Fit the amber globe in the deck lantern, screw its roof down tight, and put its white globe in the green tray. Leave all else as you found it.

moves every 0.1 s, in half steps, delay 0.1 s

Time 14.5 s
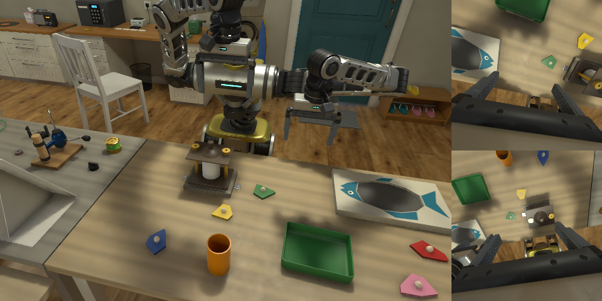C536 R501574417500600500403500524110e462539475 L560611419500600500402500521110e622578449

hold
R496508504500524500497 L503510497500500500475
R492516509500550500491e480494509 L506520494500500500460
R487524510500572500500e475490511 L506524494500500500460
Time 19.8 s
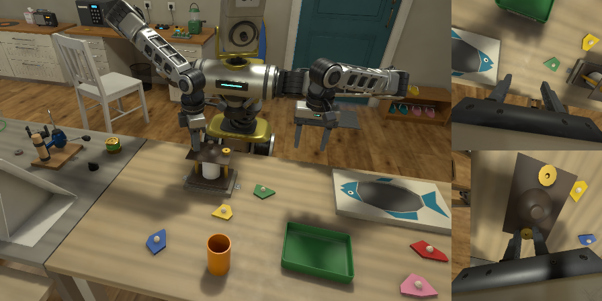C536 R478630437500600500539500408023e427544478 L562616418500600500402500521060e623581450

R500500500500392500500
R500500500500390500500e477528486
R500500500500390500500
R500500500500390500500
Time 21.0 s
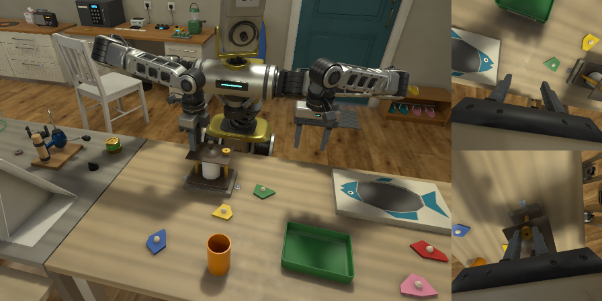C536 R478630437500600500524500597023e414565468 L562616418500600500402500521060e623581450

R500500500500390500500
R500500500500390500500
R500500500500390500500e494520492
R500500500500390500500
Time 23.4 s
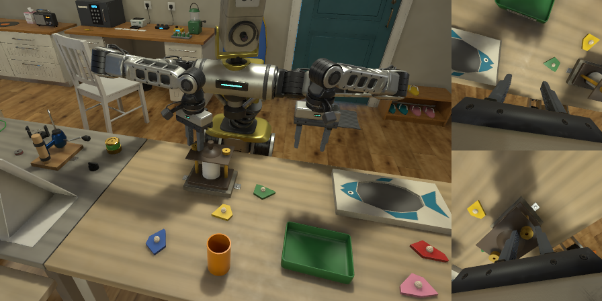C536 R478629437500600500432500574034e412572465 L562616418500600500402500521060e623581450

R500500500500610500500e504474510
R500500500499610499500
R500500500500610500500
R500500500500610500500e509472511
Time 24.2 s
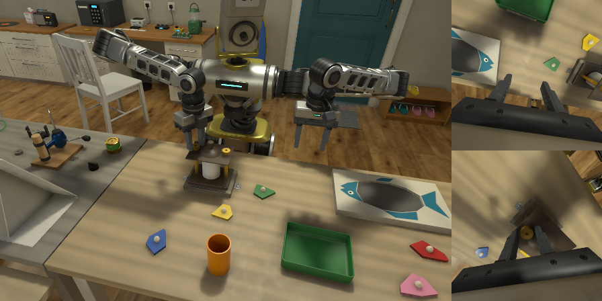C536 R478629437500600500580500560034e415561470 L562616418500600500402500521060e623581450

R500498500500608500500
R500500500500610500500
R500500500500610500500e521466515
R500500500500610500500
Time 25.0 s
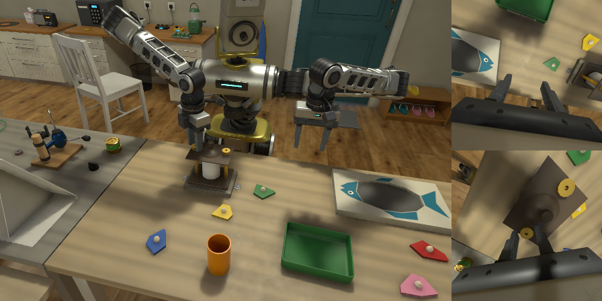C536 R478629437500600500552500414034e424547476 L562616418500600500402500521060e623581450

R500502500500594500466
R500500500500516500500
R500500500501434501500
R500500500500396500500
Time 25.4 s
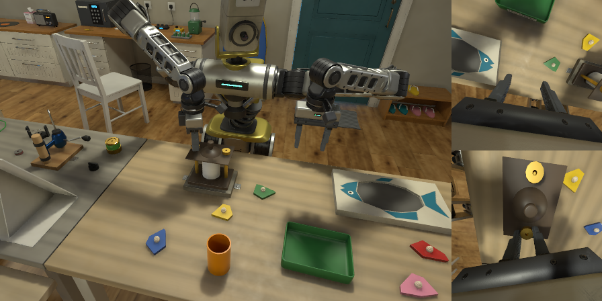C536 R478629437500600500519500402024e429542479 L562616418500600500402500521060e623581450

R500500500500390500500
R500500500500390500500
R500500500500390500500
R500500500500390500500e480530486
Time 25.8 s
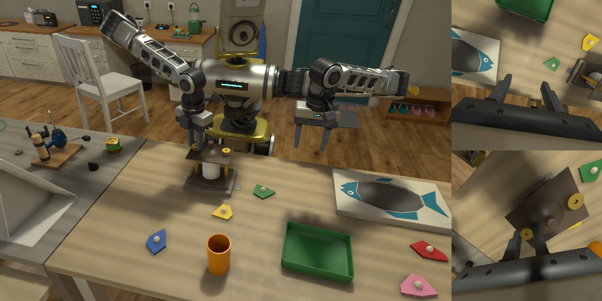C536 R478629437500600500585500448024e422550474 L562616418500600500402500521060e623581450

R500500500500392500500
R500500500500392500500
R500500500500390500500
R500500500500390500500e489526489
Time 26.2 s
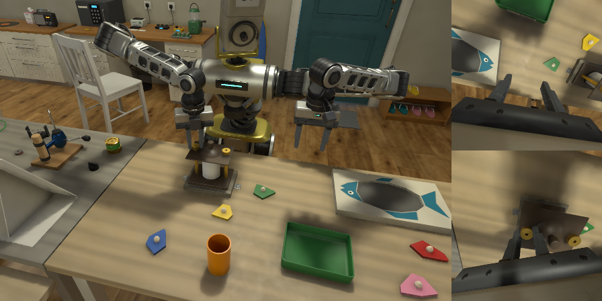C536 R478629437500600500596500528024e417557471 L562616418500600500402500521060e623581450

R500500500500390500500
R500500500500390500500
R500500500500390500500e491526489
R500500500500390500500
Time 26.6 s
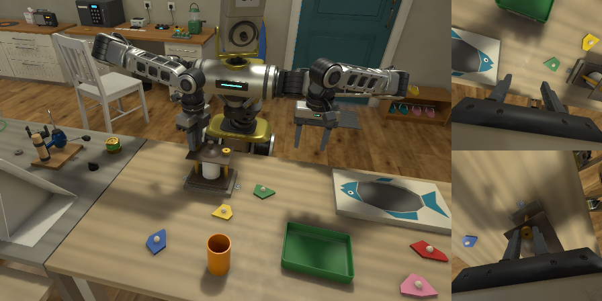C536 R478629437500600500543500590024e414563469 L562616418500600500402500521060e623581450

R500500500500390500500
R500500500500392500500e494522492
R500500500500392500500
R500500500500390500500
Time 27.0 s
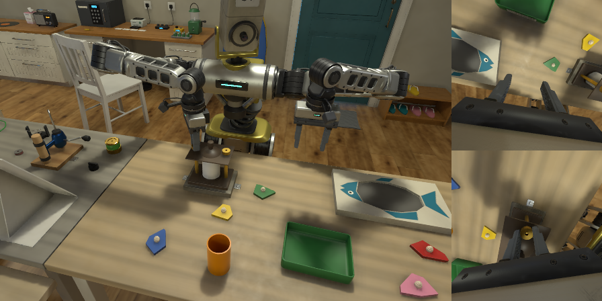C536 R478629437500600500463500593024e412569467 L562616418500600500402500521060e623581450

R500500500500390500500e496520493
R500500500500390500500
R500500500500390500500
R500500500500390500500e499520493
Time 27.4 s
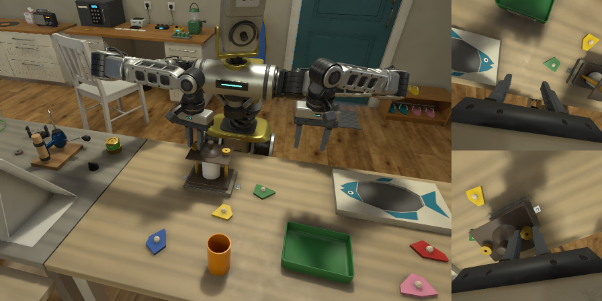C536 R478629437500600500406500534024e411574465 L562616418500600500402500521060e623581450

R500500500500390500500
R500500500500390500500
R500500500500398500500e500514494
R500500500500436500500
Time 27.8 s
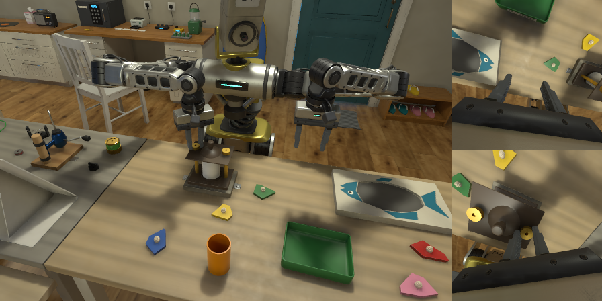C536 R478629437500600500411500454024e411579463 L562616418500600500402500521060e623581450

hold
hold
R500500500500500500500
R500500500500508500510
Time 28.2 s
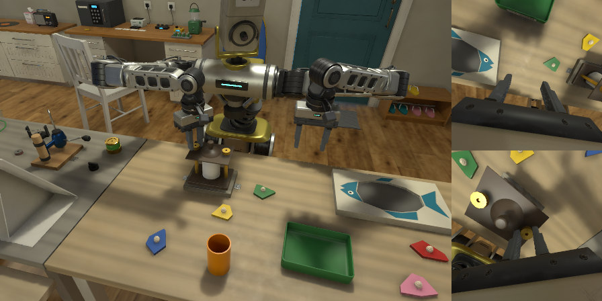C536 R478629437500600500421500438024e411579463 L562616418500600500402500521060e623581450

R500500500500546500500
R500498500500588500500
R500498500500606500500e501478507
R500498500500610500500
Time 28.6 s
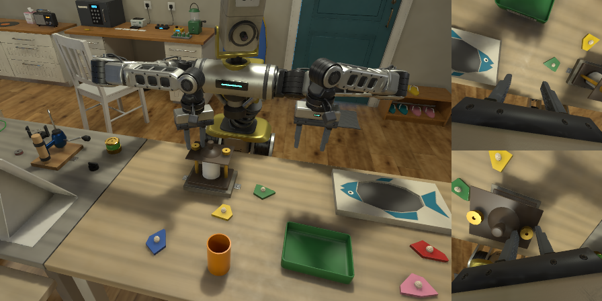C536 R478629437500600500402500478034e411578463 L562616418500600500402500521060e623581450

R500498500500610500500
R500500500500608500500e503476508
R500500500500610500500
R500500500500610500500
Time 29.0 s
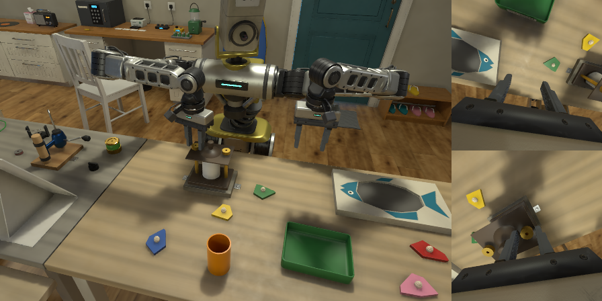C536 R478629437500600500418500558034e412573465 L562616418500600500402500521060e623581450

R500500500500610500500e504476510
R500500500500610500500
R500500500500610500500
R500500500500608500500e506474511
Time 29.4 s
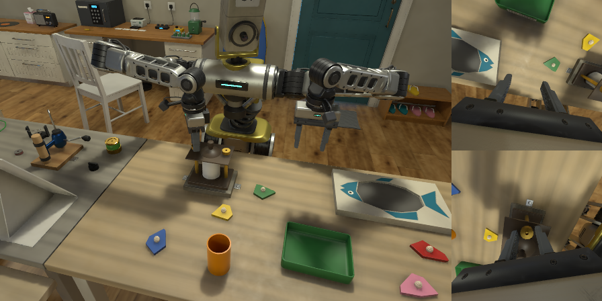C536 R478629437500600500489500599034e413568467 L562616418500600500402500521060e623581450

R500498500499608499500
R500498500500610500500
R500500500500610500500e511470511
R500502500500610500500
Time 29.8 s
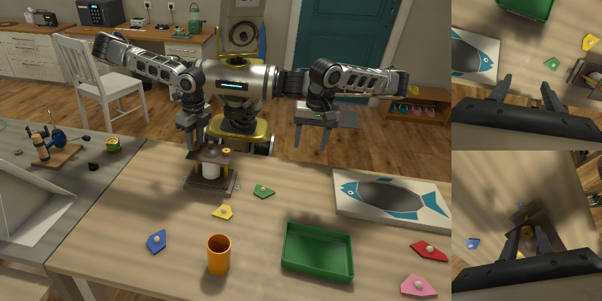C536 R478629437500600500566500575034e414563469 L562616418500600500402500521060e623581450

R500500500500610500500
R500500500500610500500e517470514
R500500500500608500500
R501498501500608500500
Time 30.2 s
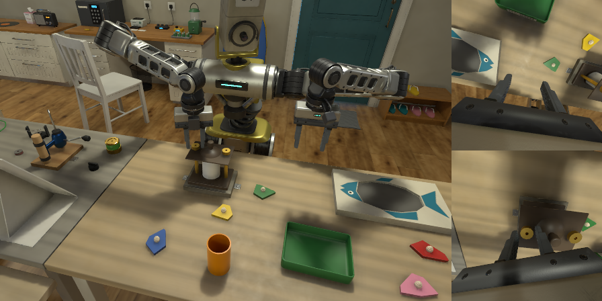C536 R478629437500600500600500501034e418556472 L562616418500600500402500521060e623581450

R500500500500610500500
R500500500500610500500e526464517
R500500500500610500500
R500500500500608500500
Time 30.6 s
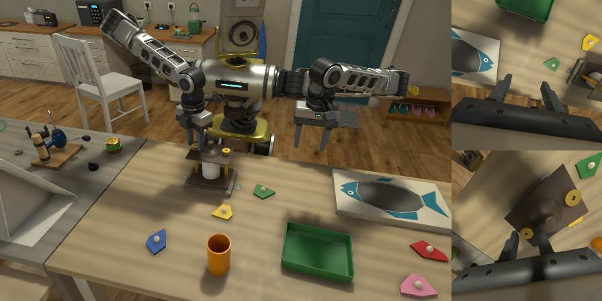C536 R478629437500600500568500427034e422549475 L562616418500600500402500521060e623581450

R500502500500608500500
R500502500501594501466
R500502500501518501500
R500500500500434500500
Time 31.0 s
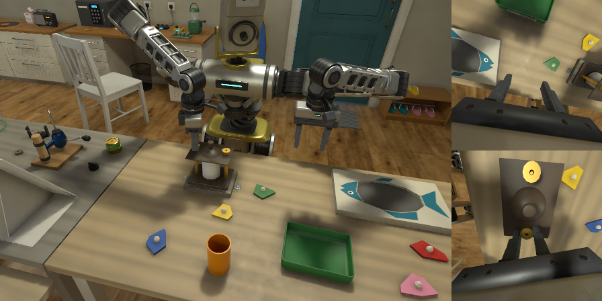C536 R478629437499600500505500400025e429542479 L562616418500600500402500521060e623581450

R500500500501396499500e469530486
R500500500500390500500
R500500500500390500500
R500500500500390500500
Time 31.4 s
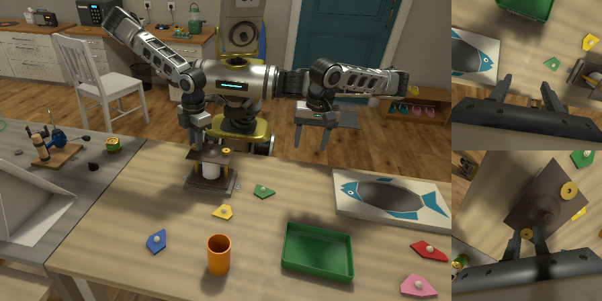C536 R478629437499600500572501431025e424548476 L562616418500600500402500521060e623581450

R500500500501390499500
R500500500501390499500e480530486
R500500500500390500500
R500500500500390500500
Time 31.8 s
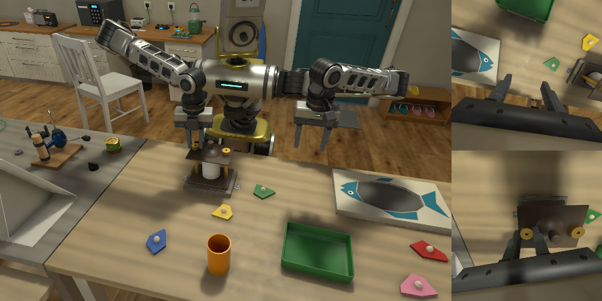C536 R478629437499600500600500508025e418555472 L562616418500600500402500521060e623581450

R500500500500392500500
R500500500500392500500e487526490
R500500500500390500500
R500500500500390500500
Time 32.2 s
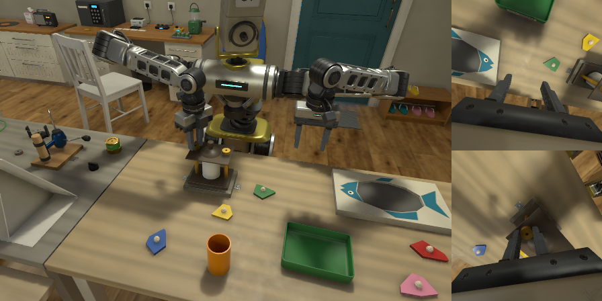C536 R478629437500600500561500579025e415562469 L562616418500600500402500521060e623581450

R500500500500390500500e491522492
R500500500500390500500
R500500500500390500500
R500500500500390500500e494522492
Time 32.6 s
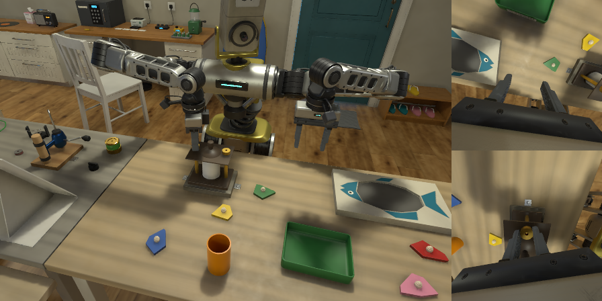C536 R478629437500600499482501598025e413567467 L562616418500600500402500521060e623581450

R500500500500390500500
R500500500500390500500
R500500500500390500500
R500500500500390500500e499520493
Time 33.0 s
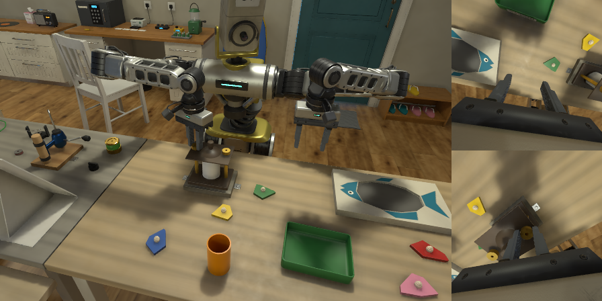C536 R478629437500600500415501553025e411573465 L562616418500600500402500521060e623581450

R500500500500392500500
R500500500500392500500
R500500500500390500500e500516494
R500500500500398500500
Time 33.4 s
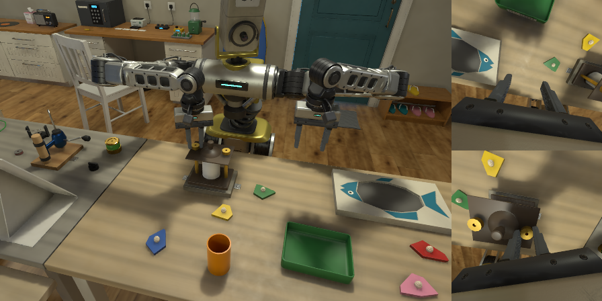C536 R478629437501600500404501473025e411578464 L562616418500600500402500521060e623581450

R500500500500436500500
hold
R500500500500496500500
hold
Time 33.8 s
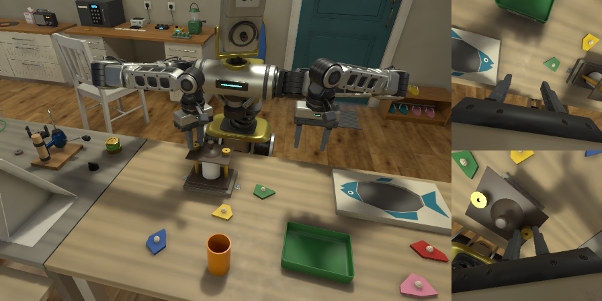C536 R478629437501600500421500438025e411580463 L562616418500600500402500521060e623581450

hold
R500500500500546500510
R500498500500594500509e503478506
R500498500500610500500
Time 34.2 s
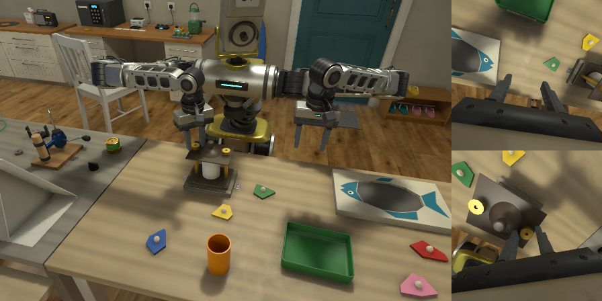C536 R478629437500600500409500459035e411580463 L562616418500600500402500521060e623581450

R500498500500610500500
R500500500500608500500e503478508
R500500500500608500500
R500498500500610500500
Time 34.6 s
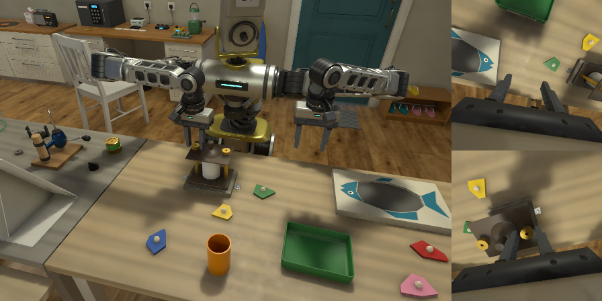C536 R478629437500600500408500539034e411574465 L562616418500600500402500521060e623581450

R500498500500610500500e504476507
R500500500500610500500
R500500500500610500500e506472511
R500500500500610500500
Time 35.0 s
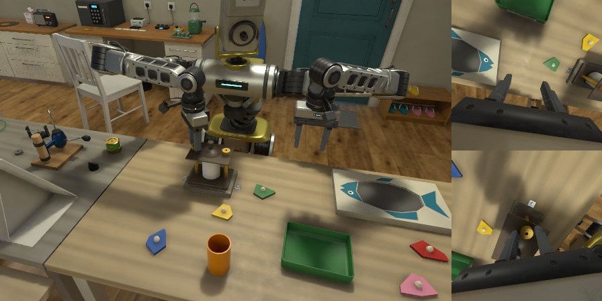C536 R478629437500600500468500595034e412570466 L562616418500600500402500521060e623581450

R500500500500610500500
R500500500500610500500
R500500500499608499500e509474511
R500500500499608499500
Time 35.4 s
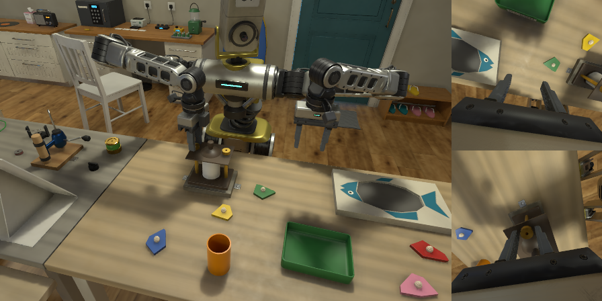C536 R478629437500600500549500587034e414564468 L562616418500600500402500521060e623581450

R500500500500610500500e513470513
R500500500500610500500
R500500500500610500500
R500500500500610500500e518468513
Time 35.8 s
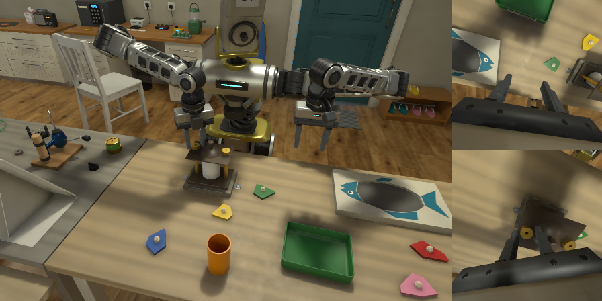C536 R478629437500600500597500522034e416558471 L562616418500600500402500521060e623581450

R500500500500610500500
R501500501500608500500
R500500500500608500500e526466517
R500500500500610500500
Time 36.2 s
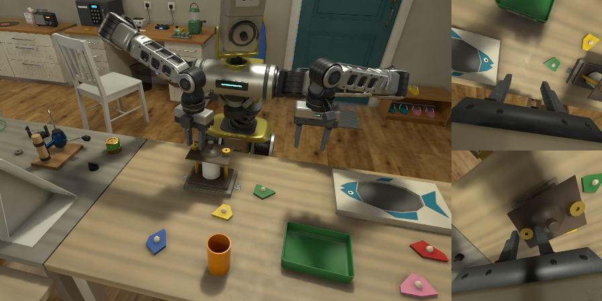C536 R478629437500600500582500443034e420551474 L562616418500600500402500521060e623581450

R500500500500610500500
R500502500500608500500
R500502500500594500466
R500500500500518500500
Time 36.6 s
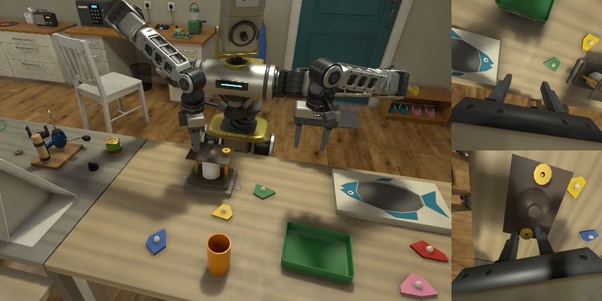C536 R478629437500600500514500401034e427544478 L562616418500600500402500521060e623581450

R500500500500434500500
R500500500501396499500
R500500500500390500500e472532483
R500500500500390500500
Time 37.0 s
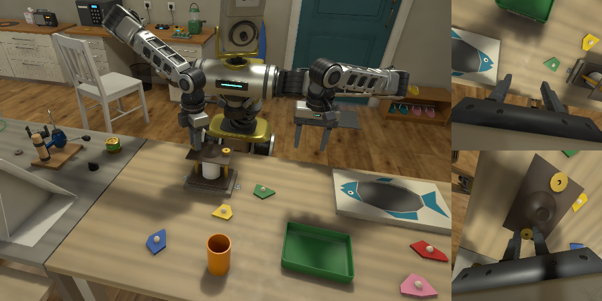C536 R478629437500600500557500418024e424547476 L562616418500600500402500521060e623581450

R500500500500390500500
R500500500500390500500
R500500500500390500500e482528487
R500500500500390500500
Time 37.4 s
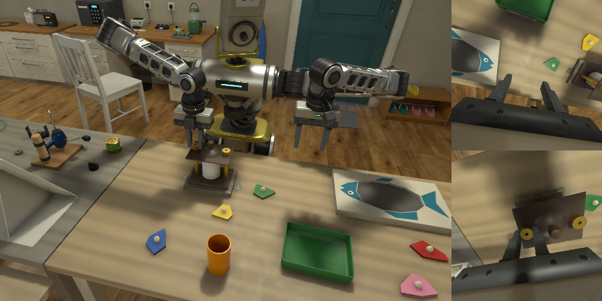C536 R478629437499600500599500487024e419554473 L562616418500600500402500521060e623581450

R500500500500390500500
R500500500500390500500
R500500500500392500500e489526489
R500500500500392500500
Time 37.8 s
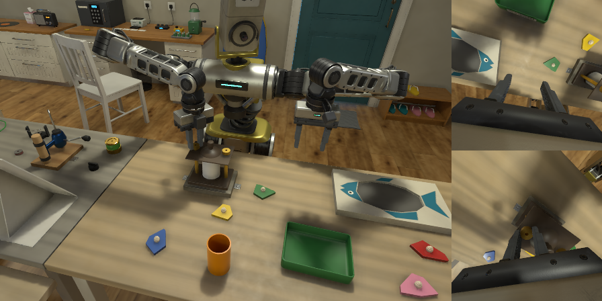C536 R478629437500600500576501565023e415561470 L562616418500600500402500521060e623581450

R500500500500390500500
R500500500500390500500e491524492
R500500500500390500500
R500500500500390500500
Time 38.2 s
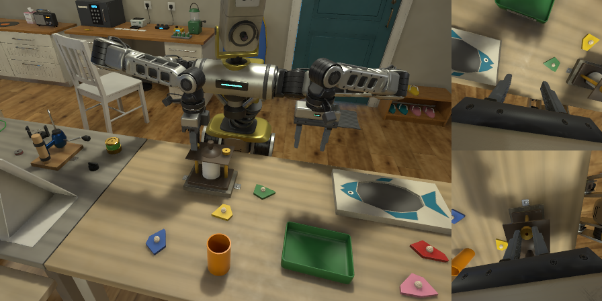C536 R478629437500600499503501600023e413566468 L562616418500600500402500521060e623581450

R500500500500390500500e496520493
R500500500500390500500
R500500500500390500500
R500500500500390500500
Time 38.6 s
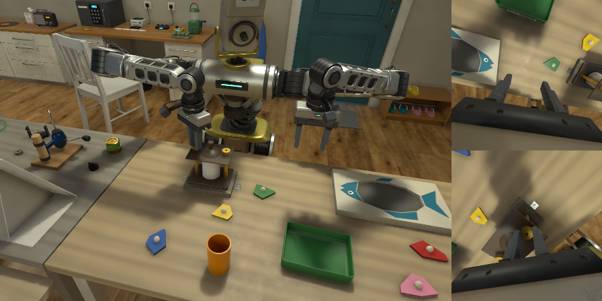C536 R478629437500600500428501569023e412572466 L562616418500600500402500521060e623581450

R500500500500390500500e499518493
R500500500500392500500
R500500500500392500500
R500500500500390500500e501518493
